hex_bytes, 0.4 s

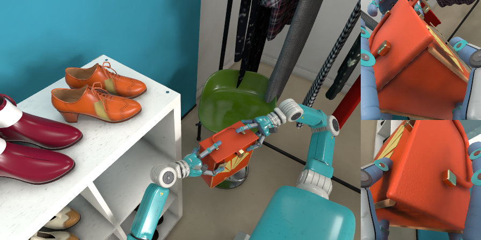R 236 755 572, -85 44 -29, -36 -8 93, 88, tips 0 -52 124, 75 0 122, 0 49 124, -78 0 120. L 110 760 479, 82 30 49, 52 -3 -86, 98, tips 0 53 124, 84 0 118, 0 -58 126, -84 0 118. Camera 898, -1 75 66, 100 1 0

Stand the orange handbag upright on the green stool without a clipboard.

5EDADF54183981A7CD6B48008008008008008008008008008008008008BA5ECBE184F8037E7578800800800800800800800800800800800800
